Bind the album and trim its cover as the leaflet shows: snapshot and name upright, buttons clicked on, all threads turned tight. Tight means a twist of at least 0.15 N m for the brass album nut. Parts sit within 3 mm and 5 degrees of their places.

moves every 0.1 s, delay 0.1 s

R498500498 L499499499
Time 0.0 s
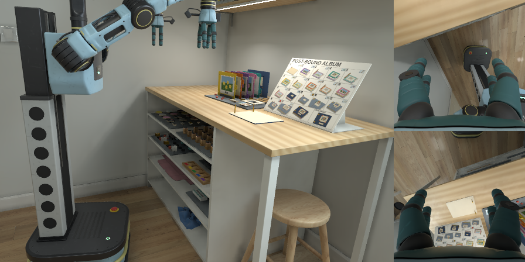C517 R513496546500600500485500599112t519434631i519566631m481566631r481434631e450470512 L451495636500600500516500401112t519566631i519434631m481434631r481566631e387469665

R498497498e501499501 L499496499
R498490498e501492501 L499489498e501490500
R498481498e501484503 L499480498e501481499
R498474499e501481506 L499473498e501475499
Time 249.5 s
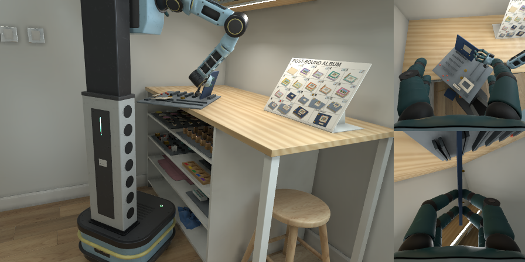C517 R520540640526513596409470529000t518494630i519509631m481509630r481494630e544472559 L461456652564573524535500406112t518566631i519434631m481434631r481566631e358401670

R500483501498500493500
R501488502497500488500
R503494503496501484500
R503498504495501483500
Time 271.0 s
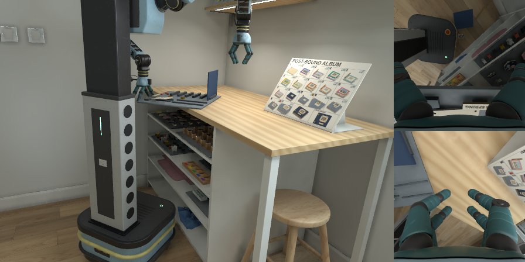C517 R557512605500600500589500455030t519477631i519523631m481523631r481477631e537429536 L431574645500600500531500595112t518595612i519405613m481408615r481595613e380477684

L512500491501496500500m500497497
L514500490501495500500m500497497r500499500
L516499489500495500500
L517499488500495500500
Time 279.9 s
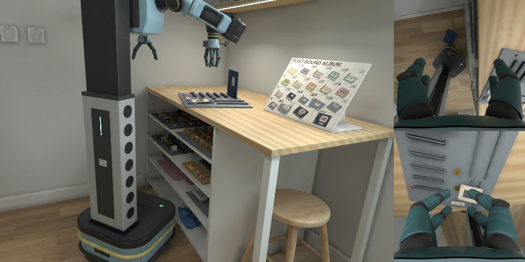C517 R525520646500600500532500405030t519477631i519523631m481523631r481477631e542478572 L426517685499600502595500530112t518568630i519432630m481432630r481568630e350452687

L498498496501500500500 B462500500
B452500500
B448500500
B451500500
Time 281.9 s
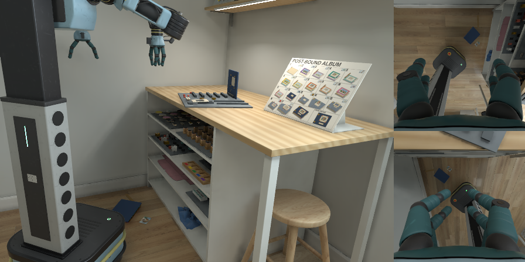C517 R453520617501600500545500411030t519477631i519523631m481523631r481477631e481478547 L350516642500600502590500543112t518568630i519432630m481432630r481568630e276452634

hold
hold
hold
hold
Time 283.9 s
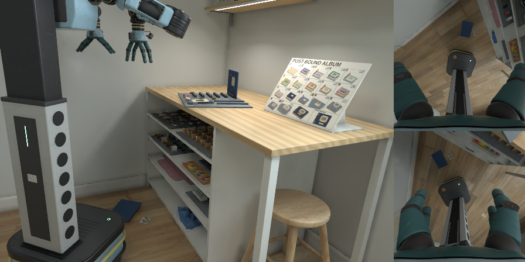C517 R433515602500600500578500438112t519434631i519566631m481566631r481434631e482476546 L366512649500600500599500487112t518595613i519406613m481407614r481594613e290450640

L509495498500514499500
L505496498500510499500
hold
L500499499500502500500
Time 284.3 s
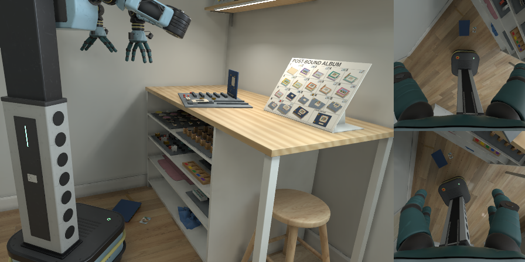C517 R433515602500600500578500438112t519434631i519566631m481566631r481434631e482476546 L369511649500600500595500470112t518595613i519406613m481407614r481594613e293450641

hold
hold
hold
R500501499 L499501499
R499504499e500505501 L499504499e501503500
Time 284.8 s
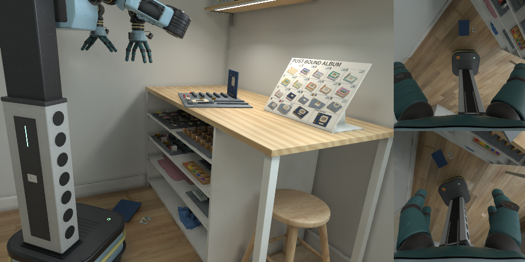C517 R433515602500600500578500438112t519434631i519566631m481566631r481434631e482476546 L369511649500600500595500468112t518595613i519406613m481407614r481594613e293450641

R499508499e500509501 L499508499e501508500
R499513499e500514501 L500512499e501513500
R500517499e500518501 L500516499e501517500
R500521499e500522501 L500521499e501522500
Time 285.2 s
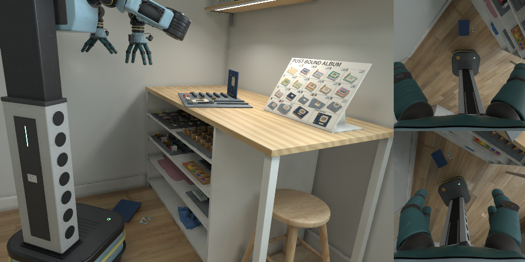C517 R433519602500600500578500438112t519434631i519566631m481566631r481434631e482480546 L369514649500600500595500468112t518595613i519406613m481407614r481594613e294453641

R500525499e500526501 L499525499e501526500
R499528499e500529501 L499529499e500529500
R499532499e499531500 L499533499e501531500
R499533499e499531499 L499533499e501531500
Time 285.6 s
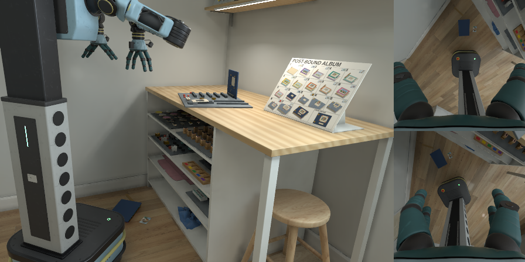C517 R433528602500600500578500438112t519434631i519566631m481566631r481434631e482489546 L369523649500600500595500468112t518595613i519406613m481407614r481594613e294462641

R499532499e499530499 L499532499e501530500
R499530499e500528500 L499529499e501529500
R499528499e500528501 L499528499e501529500
R499528500e500529501 L499528499e501529500
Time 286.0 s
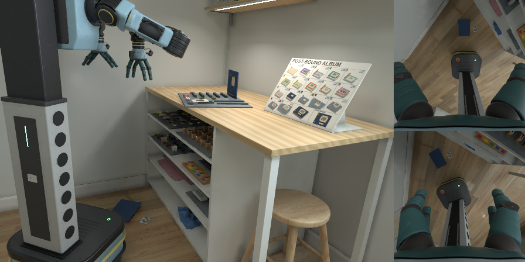C517 R433538602500600500578500438112t519434631i519566631m481566631r481434631e482498545 L369533649500600500595500468112t518595613i519406613m481407614r481594613e294471641

R499528500e500529501 L500528500e501529500
R500528500e500529500 L500529500e501529500
R500527499e500528500 L500528499e501528500
R500526499e500528500 L499526499e500528500
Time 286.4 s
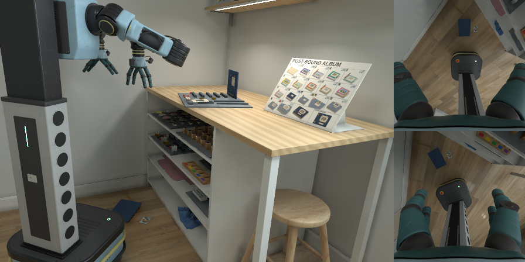C517 R433546602500600500578500438112t519434631i519566631m481566631r481434631e482505546 L369541649500600500595500468112t518595613i519406613m481407614r481594613e294478641

R499526499e500528501 L499525499e500527500
R499527499e500528501 L499527499e500528500
R499528499e500529501 L499528499e501528500
R499529499e500530500 L499529499e501530500
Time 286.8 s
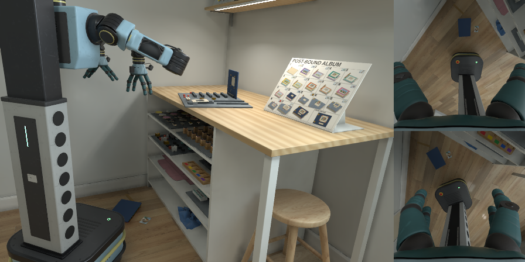C517 R433555602500600500578500438112t519434631i519566631m481566631r481434631e482513546 L369550649500600500595500468112t518595613i519406613m481407614r481594613e294487641

R499528499e500530500 L499528499e501529500
R499528499e500529501 L499528499e501529500
R500529499e500529501 L500529499e501529500
R500530499e500530500 L500530499e501531500
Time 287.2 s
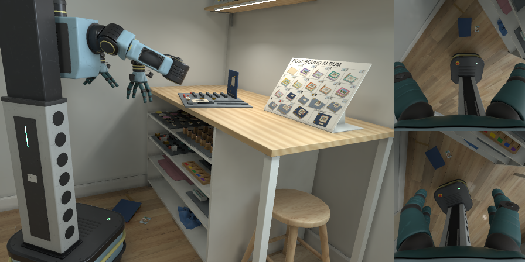C517 R433564602500600500578500438112t519434631i519566631m481566631r481434631e482523546 L369559649500600500595500468112t518595613i519406613m481407614r481594613e294496641

R500529499e500530500 L500529500e501530500
R499528500e499530501 L499528500e500530500
R499527500e499528501 L499527499e500528500
R499526499e500527501 L499526499e500527500
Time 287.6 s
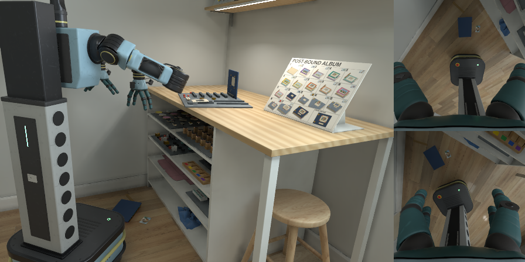C517 R433575602500600500578500438112t519434631i519566631m481566631r481434631e482534546 L369570649500600500595500468112t518595613i519406613m481407614r481594613e294508641

R499527499e500528500 L499527499e501527500
R500527499e500528500 L499527499e501527500
R500526499e500528501 L500526499e501527500
R500528499e500529501 L500528499e501529500
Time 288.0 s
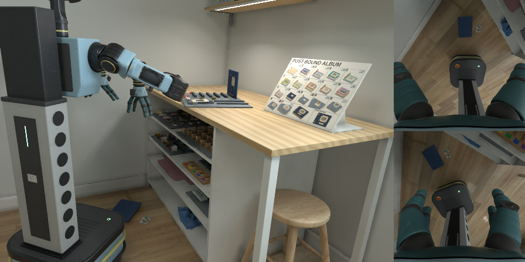C517 R433584602500600500578500438112t519434631i519566631m481566631r481434631e482543545 L369578649500600500595500468112t518595613i519406613m481407614r481594613e294516641

R499528499e500530501 L500529499e501530500
R499530500e500530501 L499530500e500531500
R499529500e499530501 L499529500e500530500
R500527500e500529500 L499527500e500528500
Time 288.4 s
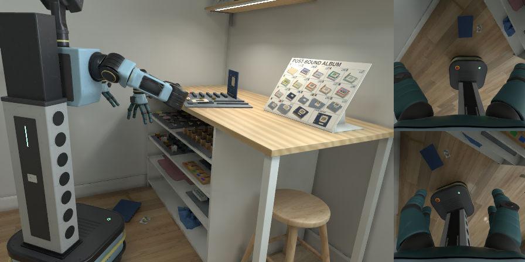C517 R433592602500600500578500438112t519434631i519566631m481566631r481434631e482550546 L369587649500600500595500468112t518595613i519406613m481407614r481594613e294523641

R500527499e500528500 L499527499e500528500
R500528499e500528500 L500528499e501528500
R499528499e500528500 L500528499e501529500
R499526499e500528501 L500526499e501528500
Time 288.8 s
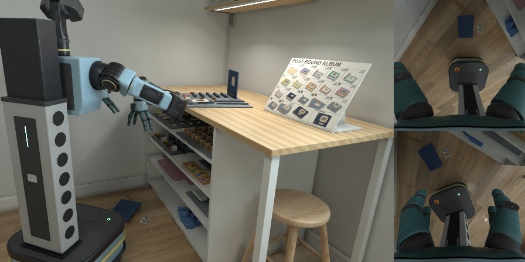C517 R433601602500600500578500438112t519434631i519566631m481566631r481434631e482559546 L369596649500600500595500468112t518595613i519406613m481407614r481594613e294532641

R499526499e500528501 L499526499e500528500
R499526500e500528501 L499526499e500528500
R500524500e500527501 L499524500e500526500
R500521500e500526502 L499521500e500525500
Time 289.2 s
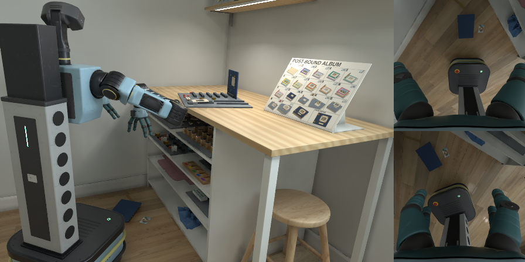C517 R433610602500600500578500438112t519434631i519566631m481566631r481434631e482570546 L369605649500600500595500468112t518595613i519406613m481407614r481594613e294543641

R500517499e500522502 L500517500e500520500
R499513499e500516501 L500513499e501515500
R499508499e500510501
L499504499
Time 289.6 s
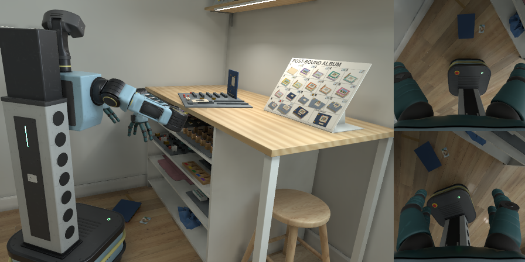C517 R433615602500600500578500438112t519434631i519566631m481566631r481434631e482575546 L369610649500600500595500468112t518595613i519406613m481407614r481594613e294548641

hold
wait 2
R500501499
R500503499 L500503499
R500506499e500507500 L500506499e501506500
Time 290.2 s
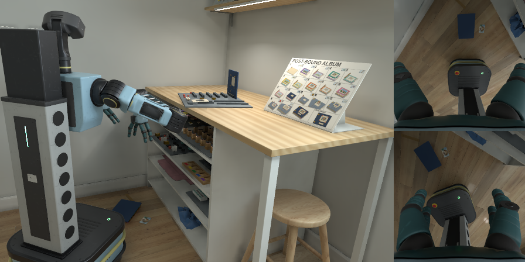C517 R433615602500600500578500438112t519434631i519566631m481566631r481434631e482576546 L369610649500600500595500468112t518595613i519406613m481406614r481594613e294549641

R500510500e500512500 L500510499e501511500
R500514500e500517501 L500515500e500516500
R499518500e500520501 L500518500e500520500
R499523499e500524500 L499523500e500524500
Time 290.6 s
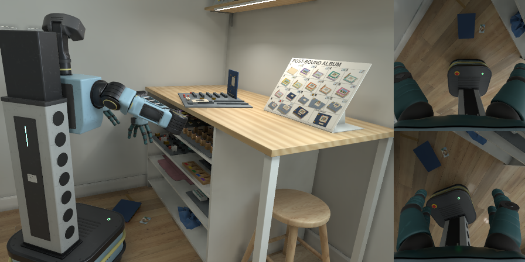C517 R433619602500600500578500438112t519434631i519566631m481566631r481434631e482581546 L369614649500600500595500468112t518595613i519406613m481406613r481594613e294554641

R499527499e500526500 L499527499e500527500
R500531499e500528499 L499531499e500529500
R500533500e500530499 L500533499e501531500
R500534500e499531499 L500533500e501531500
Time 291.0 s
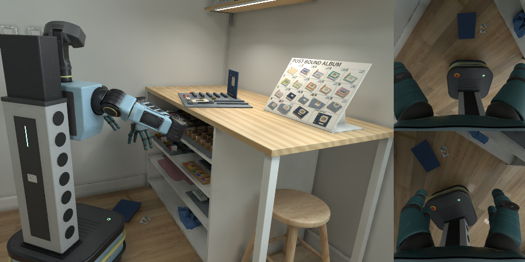C517 R433628602500600500578500438112t519434631i519566631m481566631r481434631e482589546 L369623649500600500595500468112t518595613i519406613m481406613r481594613e294562641

R500531500e499530499 L500531500e501530500
R499527499e500527500 L499527500e500528500
R499525499e500527500 L499526499e500527500
R499526499e500527500 L499526499e500527500
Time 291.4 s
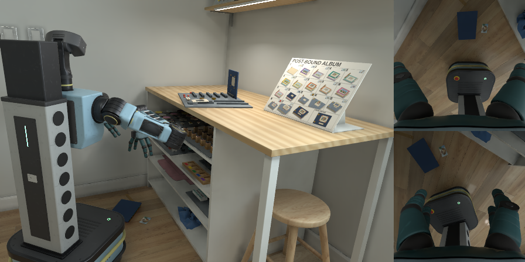C517 R433638602500600500578500438112t519434631i519566631m481566631r481434631e482598546 L369633649500600500595500468112t518595613i519406613m481406613r481594613e294572641

R500526500e500527500 L500526499e500527500
R500526500e500526501 L500526500e501526500
R500527500e500527500 L500527500e501527500
R500527499e500527500 L500527500e500527500
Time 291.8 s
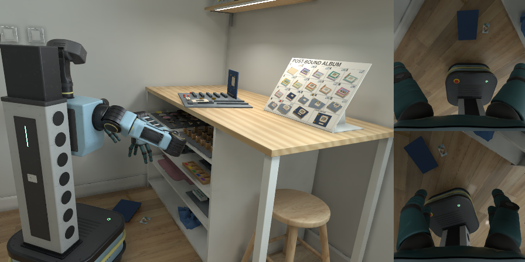C517 R433645602500600500578500438112t519434631i519566631m481566631r481434631e482605546 L369640649500600500595500468112t518595613i519406613m481406613r481594613e294578641

R499526499e500528500 L499526499e500528500
R499526499e500527501 L499526499e500527500
R499525500e500528501 L499526499e500527500
R500526500e500528501 L500526500e501527500
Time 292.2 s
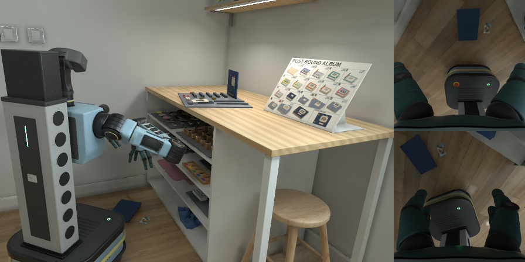C517 R433655602500600500578500438112t519434631i519566631m481566631r481434631e482616546 L369650649500600500595500468112t518595613i519406613m481406613r481594613e294589641

R500528500e500529500 L500528500e501529500
R500528500e500528500 L500528500e501529500
R500528499e500528500 L500528499e500528500
R500529499e500529500 L500529499e500529500
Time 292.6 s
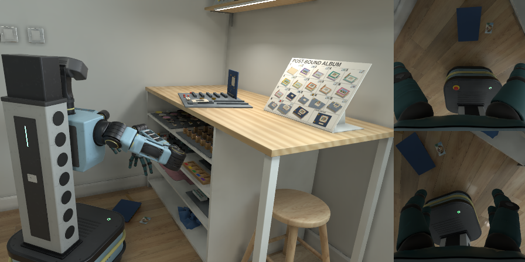C517 R433663602500600500578500438112t519434631i519566631m481566631r481434631e482622546 L369658649500600500595500468112t518595613i519406613m481406613r481594613e294595641

R500528499e500530500 L500528499e500529500
R499529500e500530500 L499529500e500530500
R499528500e500529500 L499528500e500529500
R499528500e500528500 L499528500e500528500
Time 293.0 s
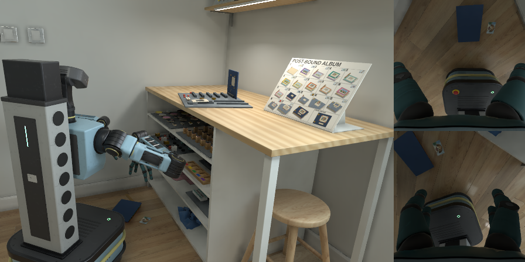C517 R433673602500600500578500438112t519434631i519566631m481566631r481434631e482634546 L369668649500600500595500468112t518595613i519406613m481406613r481594613e294607641

R500526500e500527500 L500526500e500527500
R500526500e500526500 L500526499e500527500
R500525499e500526500 L500525499e500526500
R500525499e500526500 L500525499e500526500
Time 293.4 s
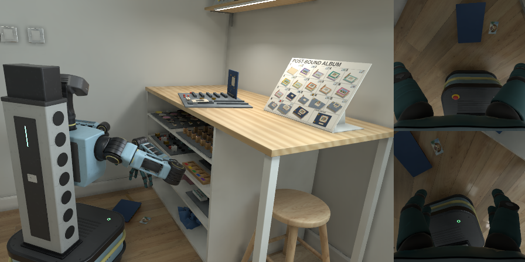C517 R433682602500600500578500438112t519434631i519566631m481566631r481434631e482642546 L369677649500600500595500468112t518595613i519406613m481406613r481594613e294616641

R500526499e500527500 L500526500e500526500
R500526500e500527501 L500527500e500527500
R499527500e500528501 L500527500e500528500
R499526500e500528501 L499526500e500528500
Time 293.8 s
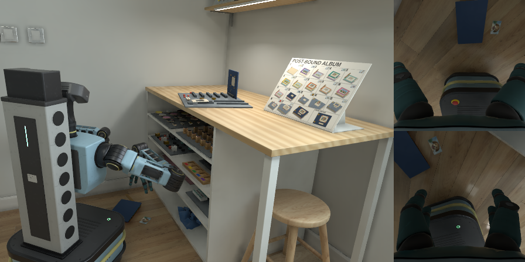C517 R433689602500600500578500438112t519434631i519566631m481566631r481434631e482649546 L369684649500600500595500468112t518595613i519406613m481406613r481594613e294622641

R500527500e500528500 L499527500e500528500
R500527500e500528500 L499527499e500528500
R500527500e500528500 L500527499e500528500
R500527499e500528500 L500527500e500528500
